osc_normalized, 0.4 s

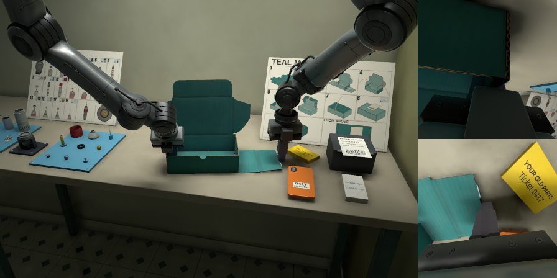R 233 -356 18, 0 1 -100, -8 -100 -1, 0. L 286 -6 31, 58 -4 -81, 8 100 1, 13. Base. Camera -628 -66 543, 89 -6 -46, -8 -100 -2

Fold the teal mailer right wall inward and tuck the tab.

[0.006, 0.033, 0.122, 0.266, -0.017, -0.001, 0.99, 0.000, 0.000, 0.000, 0.000, 0.000, 0.000, 0.99, 0.000, 0.000, 0.000]
